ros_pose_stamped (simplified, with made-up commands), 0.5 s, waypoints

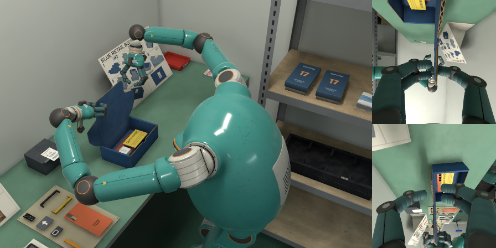R 520 -277 220, 2 33 -94, -99 10 2, 24, tips 0 -21 130, 12 20 131, -12 20 131. L 542 -41 260, -8 -92 -39, 100 -9 1, 8, tips 0 14 129, 12 -11 131, -12 -11 131. Base. Camera -243 1019 1201, 28 -72 -63, -93 -36 -1
right_pose: {position: {x: 0.5197, y: -0.2770, z: 0.2205}, orientation: {x: -0.660, y: 0.732, z: 0.118, w: 0.119}}
right_gripper: {position: 0.0238}
right_thumb: {thumb_x: 0.0000, thumb_y: -0.0213, thumb_z: 0.1296}
right_index: {index_x: 0.0115, index_y: 0.0195, index_z: 0.1307}
right_middle: {middle_x: -0.0115, middle_y: 0.0198, middle_z: 0.1306}
left_pose: {position: {x: 0.5421, y: -0.0407, z: 0.2599}, orientation: {x: 0.618, y: 0.560, z: -0.405, w: 0.375}}
left_gripper: {position: 0.0080}
left_thumb: {thumb_x: 0.0000, thumb_y: 0.0140, thumb_z: 0.1295}
left_index: {index_x: 0.0115, index_y: -0.0113, index_z: 0.1307}
left_middle: {middle_x: -0.0115, middle_y: -0.0109, middle_z: 0.1309}
base: {forward: 0.0000, left: 0.0000, turn_left: 0.000}

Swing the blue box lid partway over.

right_pose: {position: {x: 0.5196, y: -0.2770, z: 0.2207}, orientation: {x: -0.660, y: 0.732, z: 0.118, w: 0.119}}
right_gripper: {position: 0.0240}
right_thumb: {thumb_x: 0.0000, thumb_y: -0.0214, thumb_z: 0.1296}
right_index: {index_x: 0.0115, index_y: 0.0200, index_z: 0.1311}
right_middle: {middle_x: -0.0115, middle_y: 0.0199, middle_z: 0.1311}
left_pose: {position: {x: 0.5175, y: -0.0383, z: 0.2548}, orientation: {x: 0.678, y: 0.470, z: -0.287, w: 0.487}}
left_gripper: {position: 0.0000}
left_thumb: {thumb_x: 0.0000, thumb_y: 0.0100, thumb_z: 0.1287}
left_index: {index_x: 0.0115, index_y: -0.0065, index_z: 0.1299}
left_middle: {middle_x: -0.0115, middle_y: -0.0058, middle_z: 0.1300}
base: {forward: 0.0001, left: 0.0002, turn_left: 0.000}
